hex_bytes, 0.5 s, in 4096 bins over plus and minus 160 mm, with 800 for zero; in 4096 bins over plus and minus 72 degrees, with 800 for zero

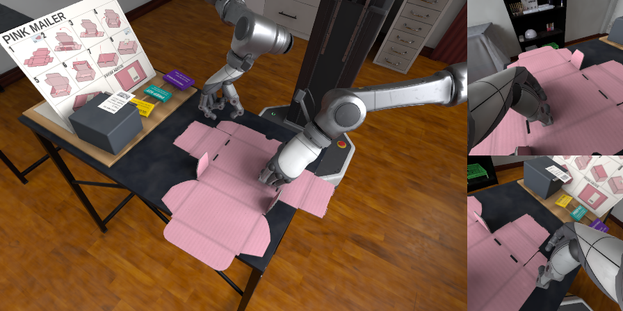R 9 540 570, 23 93 -28, -94 29 18, 23, tips 15 23 122, 17 78 124, 7 47 80, -11 44 71. L 116 566 414, -33 90 28, 52 -7 85, 2, tips 17 -35 118, 20 -60 119, 7 -46 79, -11 -44 70. Base. Camera 1308, 5 78 63, 100 -7 0

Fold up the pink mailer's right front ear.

7CE7A68CD800800800C68800800800800800800800800800800800800800800800800800800E56800800800800800800800800800800800800800800800
